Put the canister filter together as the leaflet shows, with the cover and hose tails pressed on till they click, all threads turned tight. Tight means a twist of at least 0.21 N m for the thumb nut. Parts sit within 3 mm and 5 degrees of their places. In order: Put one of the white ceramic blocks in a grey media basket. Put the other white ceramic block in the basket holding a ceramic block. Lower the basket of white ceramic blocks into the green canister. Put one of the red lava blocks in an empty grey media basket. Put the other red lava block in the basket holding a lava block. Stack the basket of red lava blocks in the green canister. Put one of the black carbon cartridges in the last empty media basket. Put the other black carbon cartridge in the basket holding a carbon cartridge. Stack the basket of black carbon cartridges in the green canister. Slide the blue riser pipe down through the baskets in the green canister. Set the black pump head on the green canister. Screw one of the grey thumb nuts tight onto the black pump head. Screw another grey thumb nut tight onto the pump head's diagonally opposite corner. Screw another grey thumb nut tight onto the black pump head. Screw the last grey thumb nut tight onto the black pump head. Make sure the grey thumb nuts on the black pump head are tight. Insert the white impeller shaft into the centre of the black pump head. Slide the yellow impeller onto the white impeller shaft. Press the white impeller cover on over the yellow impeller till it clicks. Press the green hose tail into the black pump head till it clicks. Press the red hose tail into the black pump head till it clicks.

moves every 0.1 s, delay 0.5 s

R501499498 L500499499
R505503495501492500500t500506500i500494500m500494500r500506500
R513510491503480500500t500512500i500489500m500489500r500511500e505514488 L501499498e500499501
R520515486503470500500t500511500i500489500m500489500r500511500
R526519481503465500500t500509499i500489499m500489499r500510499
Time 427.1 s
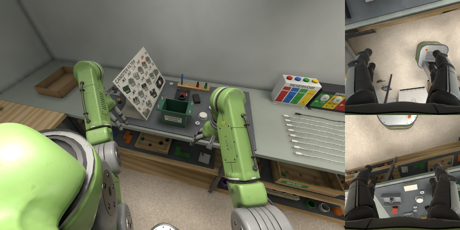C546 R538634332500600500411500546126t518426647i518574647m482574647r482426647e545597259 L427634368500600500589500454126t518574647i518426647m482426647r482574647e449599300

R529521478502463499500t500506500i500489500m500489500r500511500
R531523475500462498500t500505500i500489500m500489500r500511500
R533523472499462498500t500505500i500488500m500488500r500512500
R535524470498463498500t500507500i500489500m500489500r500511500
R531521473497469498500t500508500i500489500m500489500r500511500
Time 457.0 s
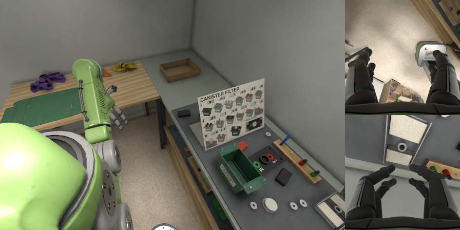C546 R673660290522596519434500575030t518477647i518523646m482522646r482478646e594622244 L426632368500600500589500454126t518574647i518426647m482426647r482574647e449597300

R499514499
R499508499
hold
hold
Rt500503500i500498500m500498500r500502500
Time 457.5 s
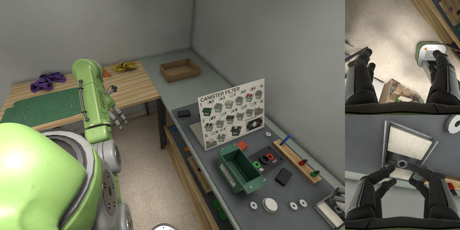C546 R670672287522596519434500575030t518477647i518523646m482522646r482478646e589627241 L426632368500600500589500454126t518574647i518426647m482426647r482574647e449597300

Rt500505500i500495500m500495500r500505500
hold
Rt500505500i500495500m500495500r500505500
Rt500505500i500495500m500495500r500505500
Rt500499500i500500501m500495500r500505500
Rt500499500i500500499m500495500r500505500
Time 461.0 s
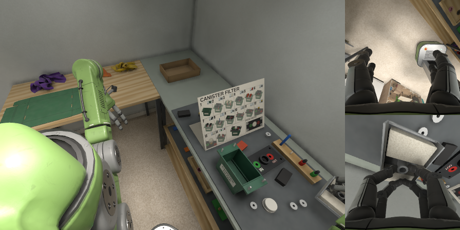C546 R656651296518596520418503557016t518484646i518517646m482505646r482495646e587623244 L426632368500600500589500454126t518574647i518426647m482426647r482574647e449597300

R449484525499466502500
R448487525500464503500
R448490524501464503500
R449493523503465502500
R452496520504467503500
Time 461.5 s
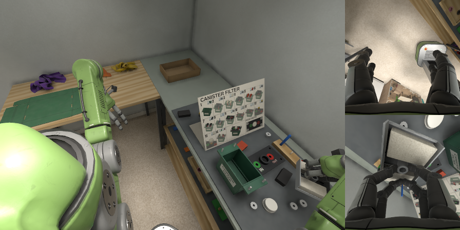C546 R629640309506597522402502517016t518484646i518517646m482505646r482495646e578617248 L427632368500600500589500454126t518574647i518426647m482426647r482574647e449597300

R462499515504474503500
R474501509504482502500
R487500504502491501500
R496499500e496489496
Re498491497
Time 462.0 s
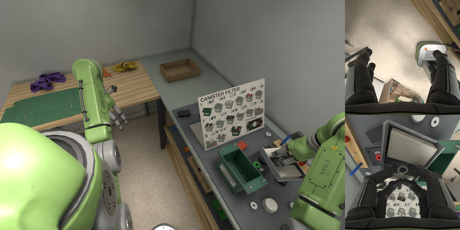C546 R601635323488597521411500453016t518484646i518517646m482505646r482495646e571609252 L427632368500600500589500454126t518574647i518426647m482426647r482574647e449597300

hold
R500499499501500500500
hold
hold
R487500497
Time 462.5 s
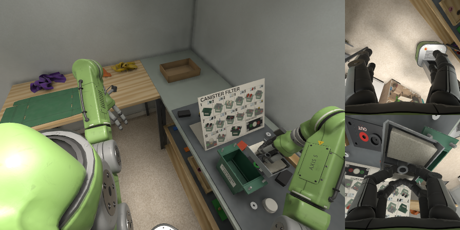C546 R591635327481596521424500434016t518484646i518517646m482505646r482495646e568607253 L427632368500600500589500454126t518574647i518426647m482426647r482574647e449597300

R473501495501499501500
R464501493502498501500 L500499498
R461501493503498501500
R467505494
R476510496501499501500
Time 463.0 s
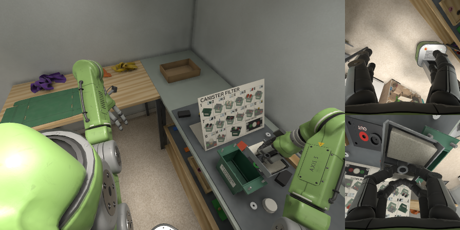C546 R591636327481596522424500435016t518484646i518517646m482505646r482495646e567607252 L427633368500600500589500454126t518574647i518426647m482426647r482574647e449597300

R487514498501499501500e494510494
R496515499e497508495
R500510498t500513495i500479491e499504497
hold
hold
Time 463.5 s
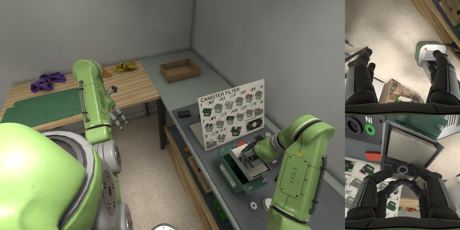C546 R573638325480595525426502433016t518484646i518517646m482505646r482495646e560613246 L427633368500600500589500454126t518574647i518426647m482426647r482574647e449597300

hold
hold
hold
hold
R501499499
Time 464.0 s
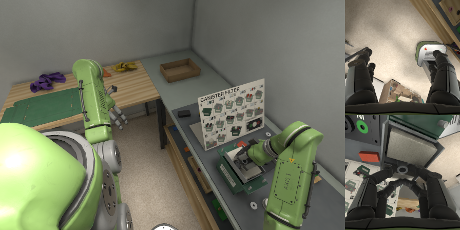C546 R570643324479594525426501432017t519484647i518517646m482505646r482495646e558617243 L427633368500600500589500454126t518574647i518426647m482426647r482574647e449597300

hold
hold
hold
R500501498501500500500
R499504498502500500500
R499505498
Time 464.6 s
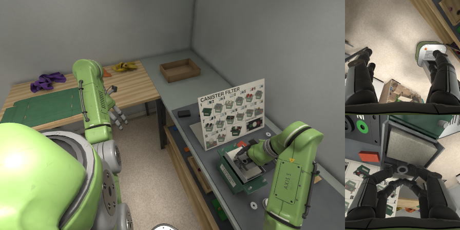C546 R570643324479594525426501432017t519484647i518517646m482505646r482495646e558617244 L427633368500600500589500454126t518574647i518426647m482426647r482574647e449597300

R500504498
R500504498
R500504499
hold
R501500498
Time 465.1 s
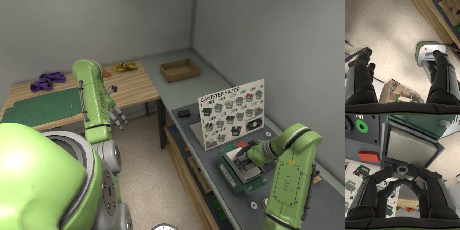C546 R570644324479594527426503432017t519484647i518517646m482505646r482495646e558618243 L427633368500600500589500454126t518574647i518426647m482426647r482574647e449597300

hold
hold
R501504499499500502500
R501509499499500503500
R501513499499500502500
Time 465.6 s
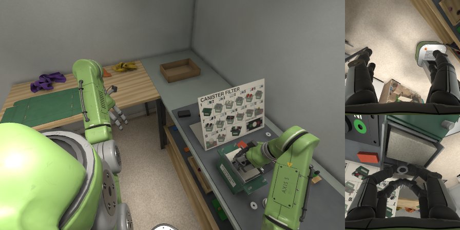C546 R570646324479594527426503432016t518484647i518517646m482505646r482495646e557619242 L427633368500600500589500454126t518574647i518426647m482426647r482574647e449597300

R502514499t500510496
R502517499
R502522498499501501500t501511496i500478491
R501522498
hold
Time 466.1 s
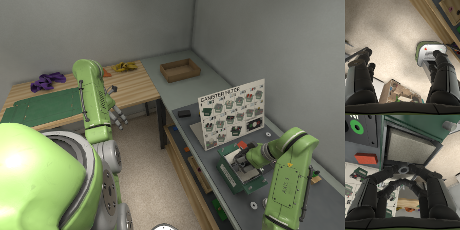C546 R570649324476594526426500432017t518486646i518519647m482505646r482495646e558620242 L427633368500600500589500454126t518574647i518426647m482426647r482574647e449597300

hold
R502518499
R502515499
R503511499
R503506499
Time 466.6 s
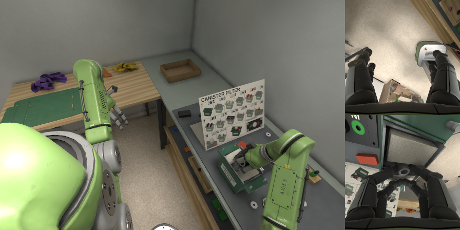C546 R572650326480594528426504433016t517486645i518519646m482505646r482495646e559622243 L428633369500600500589500454126t518574647i518426647m482426647r482574647e451597301

R503501499
R502496499
R502492499
R502488498
R501486498
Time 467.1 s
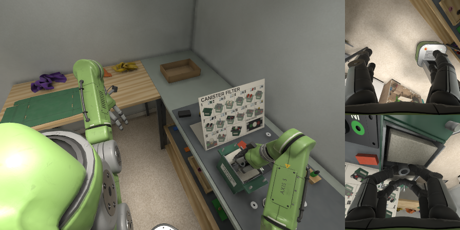C546 R571650325479594527426503433016t518486645i518519646m482505646r482495646e558621243 L427633369500600500589500454126t518574647i518426647m482426647r482574647e450597301

R501487499t500513494
R501492499
hold
hold
Rt500514494i501480492
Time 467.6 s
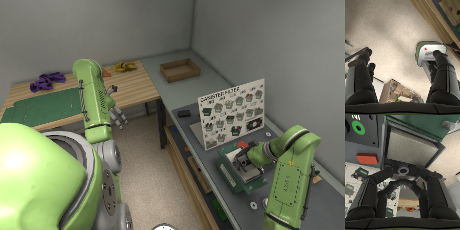C546 R571646324476594526426500433017t519485646i518518646m482505646r482495646e558619243 L427632368500600500589500454126t518574647i518426647m482426647r482574647e449597300

R499497498
R495487495501500499500
R490478490503500499500
R478480477503500504500
R468487466502499509500
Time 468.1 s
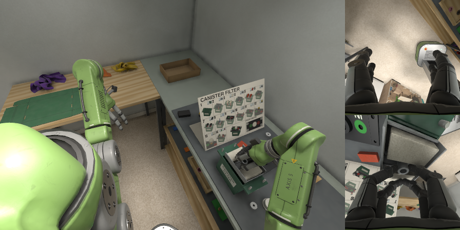C546 R571644324476594526426499433017t519485646i518518646m482505646r482495646e559617244 L427632368500600500589500454126t518574647i518426647m482426647r482574647e449597300

R470492468501499509500i501480492
R478494476501499507500i501480493
R489498487500499504500i502480493
R497500496i502480492
R500500499i502480492
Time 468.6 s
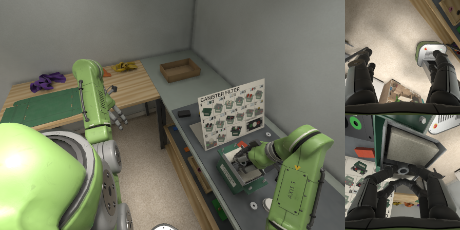C546 R564637318473592529426499433017t519485646i518518646m482505646r482495646e556616239 L427633368500600500589500454126t518574647i518426647m482426647r482574647e449597299

Ri502480492
R501499499i502480492
R509500507500499501500i502480492
R519502516i502480492
R527503523500499500500i502480492
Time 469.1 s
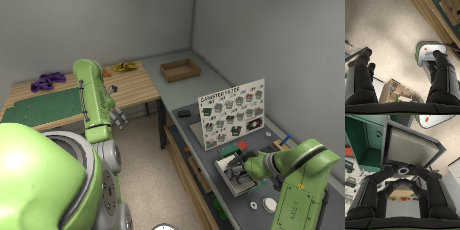C546 R556635310466589530427494432017t519485646i518518647m482505646r482495646e552618230 L427633369500600500589500454126t518574647i518426647m482426647r482574647e449597300

R529504526500499500500i503480492
R525506522i503480492
R518510514i503480492
R510513506501500500500i503480492
R503514501i503480492
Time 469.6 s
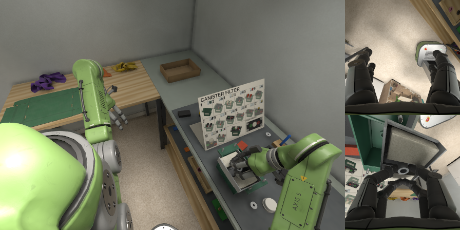C546 R561636315464589529428493431017t519485646i518518647m482505646r482495646e555617235 L427632369500600500589500454126t518574647i518426647m482426647r482574647e449597300

R500509499t499514494i503480492
Ri503480492
Ri503480492
Ri503480492
R500500498i503480492
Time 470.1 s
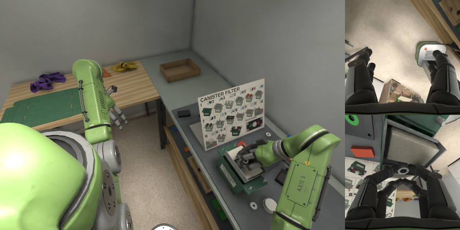C546 R571641324463589528429492430017t519485646i518518647m482505646r482495646e561617244 L427633368500600500589500454126t518574647i518426647m482426647r482574647e449597299

R501502498499501499500i503480492
R502504498498502499500i504480492
R501504499i504480492
R500504499i504480492
R500504499t500514493i504480492
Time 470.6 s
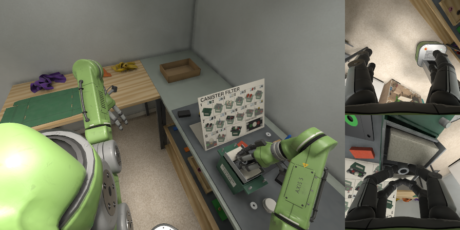C546 R571643324463589529429493430017t518485646i518518647m482505646r482495646e561619244 L427633368500600500589500454126t518574647i518426647m482426647r482574647e449597300

R501504498i504480492
R501502498i504480492
Ri504481492
Ri504481492
Ri504481492
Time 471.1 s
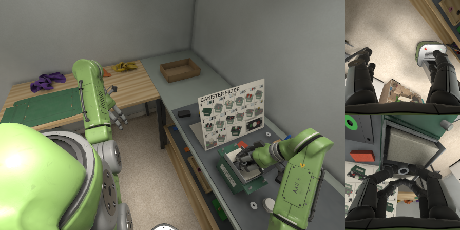C546 R571646324465589527427492432017t518485646i518518647m482505646r482495646e561620244 L427633368500600500589500454126t518574647i518426647m482426647r482574647e449597300

Ri504481493
R501496498i504481493
R500493498i504481493
R500494499i504481492
R500498500t500514494i504480492
R500502500i504480492
R500504499i504480492
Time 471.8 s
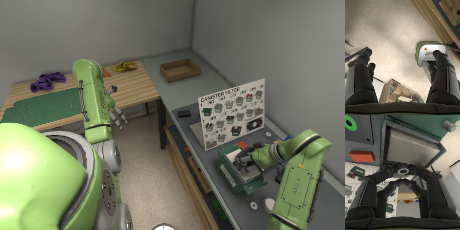C546 R571647324465589527427492432016t518485646i518518647m482505646r482495646e561620243 L427633368500600500589500454126t518574647i518426647m482426647r482574647e449597300

R500505498i504480492
R500505498i504480492
Ri504480492
Ri504480492
R501501499i504480492
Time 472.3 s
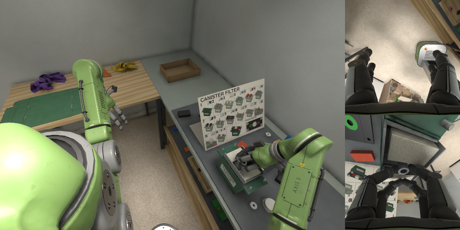C546 R571646324465589527427492432017t518485646i518518647m482505646r482495646e561620244 L427633368500600500589500454126t518574647i518426647m482426647r482574647e449597300

Ri504480492
R501500499i504479492
R501497499i504479492
R501494499i504479492
R500492499i504479491
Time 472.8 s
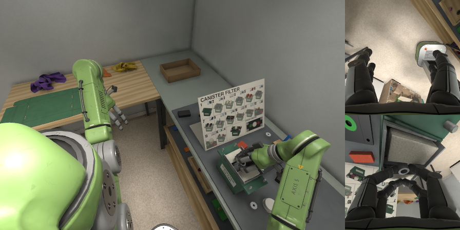C546 R571648324465589528427493432016t518486646i518518647m482505646r482495646e560621243 L427633368500600500589500454126t518574647i518426647m482426647r482574647e449597300

R500491498i504479491
R499495498i504479491
R499500498i504479492
R499503498i504480492
R500504499i504480492
R501505499i504479492
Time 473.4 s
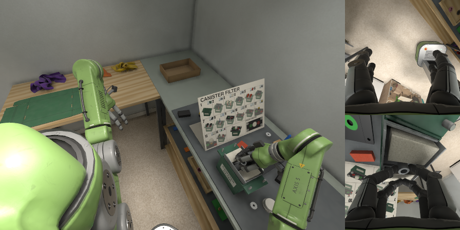C546 R571646324465589528427492432017t518486646i518518647m482505646r482495646e560620244 L427633368500600500589500454126t518574647i518426647m482426647r482574647e449597300

R501504499i504479492
R500502498i504479492
R500500498i504479491
Ri504479491
Ri504479491
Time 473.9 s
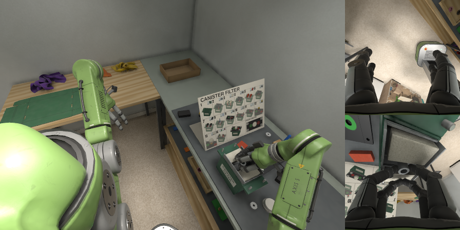C546 R571647324465589527427492432017t518486646i518518647m482505646r482495646e560620244 L427633368500600500589500454126t518574647i518426647m482426647r482574647e449597300

Ri504479492
R501503499499500502500i504480492
R502506500498500504500i504479492
R502510500i504479492
R502512499i504479492
R501512498i504479491
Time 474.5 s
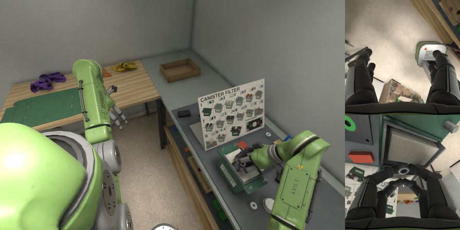C546 R571648324465589528427492432016t518486646i518518647m482505646r482495646e560621243 L427633368500600500589500454126t518574647i518426647m482426647r482574647e449597300

R500510498i504479491
R500506498500501501500i504479491
Ri504479492
Ri504479492
Ri504479492
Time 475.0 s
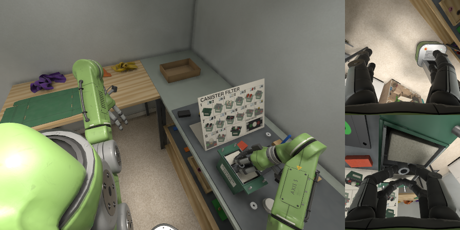C546 R571653324461589526428488432017t518486646i518518647m482505646r482495646e561622244 L427633368500600500589500454126t518574647i518426647m482426647r482574647e449597300

Rt500510496i503484494m500486493r500513493
Rt500503499i501494498m500495498r500505498
Rt500499500i500501500m500501500r500499500
R501500499t500499500i500501500r500499500
Rt500498500i500502500m500502500r500498500
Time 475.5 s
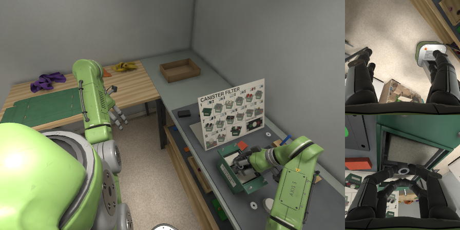C546 R571656324461588526427488432017t518486646i518518647m482505646r482495646e561624243 L427633368500600500589500454126t518574647i518426647m482426647r482574647e449597300

R501500499t500497500i500502500m500502500r500498500
Rt500493500i500505500m500507500r500494500
Rt500491500i500502499m500511500r500489500
Rt501490501i500499499m500510500r500490500
Rt501491501r500493500
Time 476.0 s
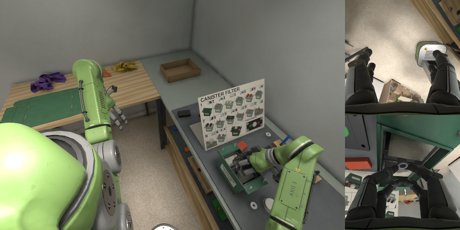C546 R571656324461588526427488432019t518485646i518520647m482507646r482493646e561624243 L427633368500600500589500454126t518574647i518426647m482426647r482574647e449597300

R501500499t501493502i500498500m500504501r500496501
R501493499t501494501
R501485499t500495501i500499500
R501476499
R501469499t500503500
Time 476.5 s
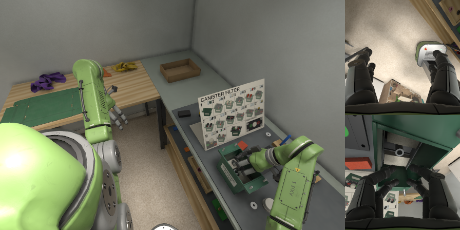C546 R571655325461588526427488433028t518478646i518522647m482518646r482483646e561624244 L427633368500600500589500454126t518574647i518426647m482426647r482574647e450597300

R500464499t500507500
R500464499t500507500
R500468499
R500474499
R500486499
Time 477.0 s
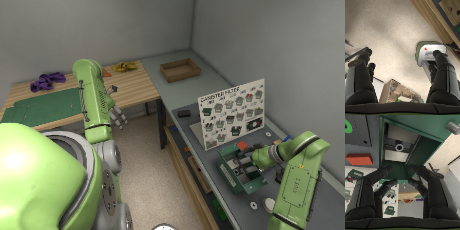C546 R571648324461588526427488432033t519472647i518521647m482520647r482480647e561621244 L427633368500600500589500454126t518574647i518426647m482426647r482574647e449597300

R500495499
hold
hold
R510498506508494499500t500498500i500502500m500503500r500497500e505502500
R520496514516488497500t500492500i500508500m500508500r500492500e511506505
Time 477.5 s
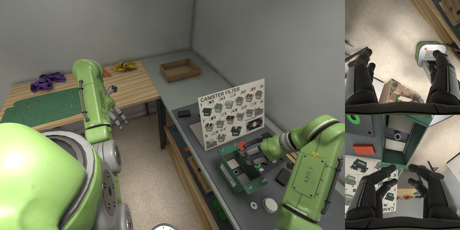C546 R571631325461588526427488432025t519479647i518521647m482520647r482480647e563612247 L427633368500600500589500454126t518574647i518426647m482426647r482574647e449597300

R528498522521483492500t500487500i500513500m500513500r500487500
R532502529521479487500t500488500i500513500m500513500r500487500
R531507535515476481500
R528512538508475477500
R521517538499475475500
R514522536491475476500
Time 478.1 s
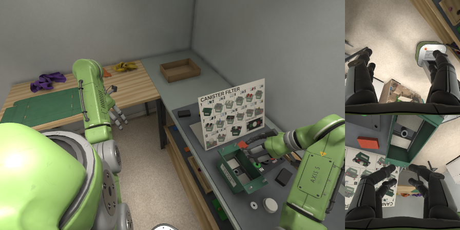C546 R575630328460586532434497425030t519476647i518523647m482523647r482477647e566611249 L427632368500600500589500454126t518574647i518426647m482426647r482574647e449597300

R505527530487474478500
R497531523486472480500
R489536514488470483500
R484538507491469487500
R484534502494474491500
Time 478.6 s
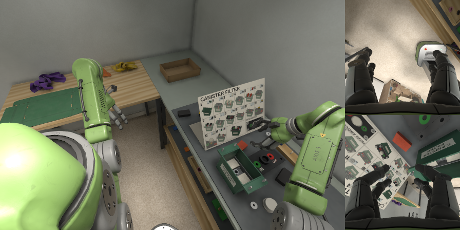C546 R591635347473590534478528407054t519465647i518535647m482535647r482465647e572606263 L427632368500600500589500454126t518574647i518426647m482426647r482574647e449597300

R488525499497482494500
R494513498499491497500
hold
hold
R500500498501500500500
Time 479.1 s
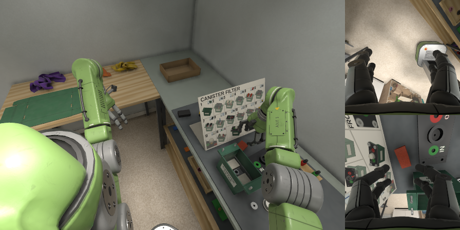C547 R589653357495600503536505407055t519465647i518536647m482536647r482464647e569596282 L427632368500600500589500454126t518574647i518426647m482426647r482574647e449597299

hold
hold
hold
hold
R506510500500497500500
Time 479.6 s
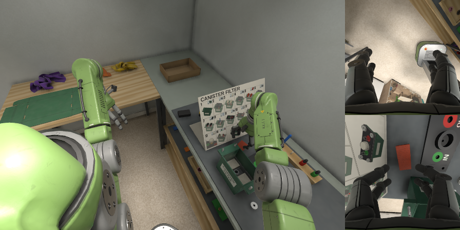C546 R586660358500600499551499414055t519465647i518536647m482536647r482464647e566598283 L427632368500600500589500454126t518574647i518426647m482426647r482574647e449596299

R511521501500493500500
R512524501500493500500
R510522501500495500500
R506519500501497500500
R503516499501498500500
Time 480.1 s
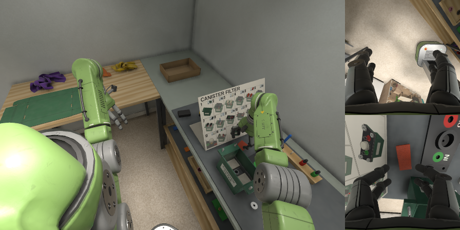C546 R586661358500600500552500415055t519465647i518536647m482536647r482464647e566598283 L427632368500600500589500454126t518574647i518426647m482426647r482574647e449596299

R501514498
R500512498
R500508498
hold
hold
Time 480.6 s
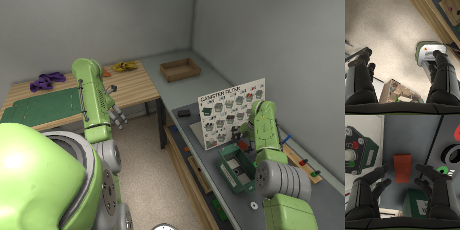C547 R591673359500600499560500420055t519465647i518536647m482536647r482464647e568600285 L427632368500600500589500454126t518574647i518426647m482426647r482574647e449596299

Rt500503500i500497500m500497500r500503500
Rt500505500i500495500m500495500r500505500
Rt500505500i500495500m500495500r500505500
Rt500506500i500495500m500494500r500506500
Rt500506500i500495500m500494500r500506500
R500499499t500506500i500495500m500494500r500506500
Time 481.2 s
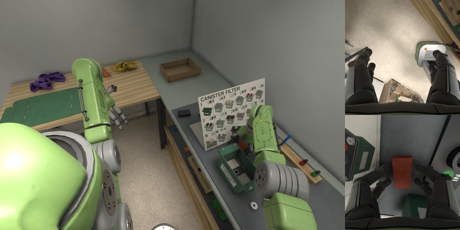C547 R591678359500600500560500420055t519465647i518536647m482536647r482464647e569602286 L427632368500600500589500454126t518574647i518426647m482426647r482574647e449596299

Rt500501500i500495500m500494500r500506500
Rt500504498i500494498m500493498r500506498
Rt500511496i500484495m500484495r500515495
Rt500518494i500476492m500476491r500524491
Rt500519493i500475491m500474490r500526490
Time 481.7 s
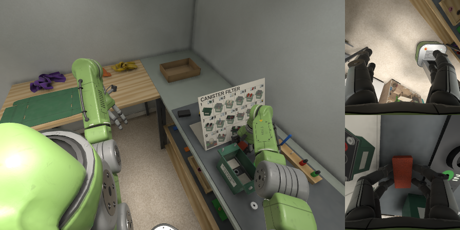C546 R591678359500600500560500420040t519473647i518529647m482528647r482472647e569602286 L427632368500600500589500454126t518574647i518426647m482426647r482574647e449596299

Rt500518494
Rm500475491r500525491
hold
hold
hold
hold
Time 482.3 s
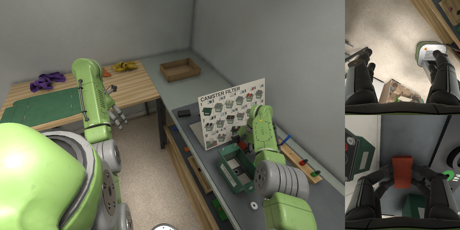C547 R591678359500600500560500420036t519475646i518527646m482526646r482474646e569602286 L427632368500600500589500454126t518574647i518426647m482426647r482574647e449596299

hold
R500498497
hold
R500499498
hold
R500498499 L500498499501502500500t500497500i500503500m500503500r500497500
R501491499 L499495503503511501500t500492500i500509500m500509500r500491500
R501483499 L498491508505521502500t500488500i500512500m500512500r500488500
R501474499 L496488513507528504500t500489500i500511500m500511500r500489500
R501467499 L495485516508532506500t500492500i500511500m500511500r500489500
R500467498 L495484518509534508500t500494500i500511500m500511500r500489500
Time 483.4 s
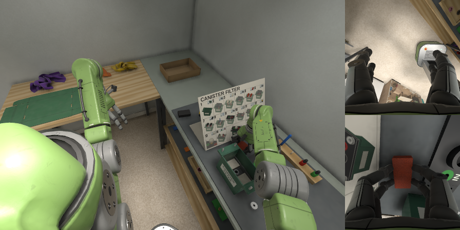C546 R591678359500600500560500420036t519475646i518527646m482526646r482474646e569602286 L427632368500600500589500454126t518574647i518426647m482426647r482574647e449596299

R500473498 L494482520510533509500t500495500i500511500m500511500r500489500
R500484498 L493479524512531511500t500494500i500511500m500511500r500489500
L492476528514530513500t500493500i500511500m500511500r500489500
L493476528513530514500t500492500i500511500m500511500r500489500
L493477526511529516500t500492500i500512500m500512500r500488500
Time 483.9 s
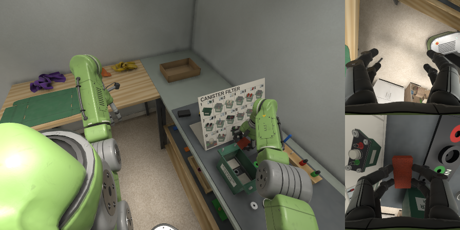C547 R591667359500600500560500420036t519475646i518527646m482526646r482474646e568599285 L425627374497599510564510423102t518560647i518441647m482441647r482559647e449597301

L493480522509529517500t500491500i500511500m500511500r500489500
L494482519508530518500t500491500i500505500m500505500r500495500
L494483519507529520500t500491500i500505500m500505500r500495500
L495483519506527521500t500493500i500501500m500501500r500499500
L496485517505523519500t500488498i500521495m500521495r500479495
